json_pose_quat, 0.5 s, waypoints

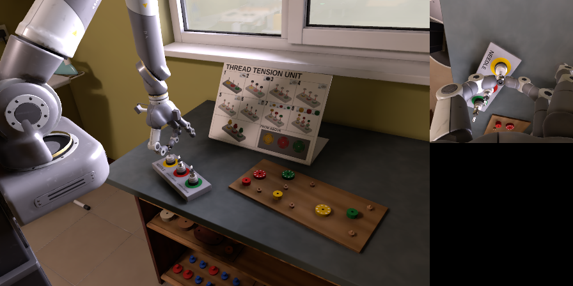R 439 148 841, 0 0 -100, 94 34 0, 13, tips 0 -21 158, 30 110 168, 0 15 160, -30 111 168. Camera -31 -678 1406, 54 66 -51, 74 -67 -9
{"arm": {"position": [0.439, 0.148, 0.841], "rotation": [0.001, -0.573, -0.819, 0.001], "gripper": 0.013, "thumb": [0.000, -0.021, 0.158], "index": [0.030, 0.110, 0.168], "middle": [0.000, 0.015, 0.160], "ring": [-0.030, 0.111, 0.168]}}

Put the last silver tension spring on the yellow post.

{"arm": {"position": [0.440, 0.148, 0.820], "rotation": [0.000, -0.573, -0.819, 0.000], "gripper": 0.015, "thumb": [0.000, -0.022, 0.158], "index": [0.030, 0.111, 0.167], "middle": [0.000, 0.017, 0.160], "ring": [-0.030, 0.111, 0.167]}}
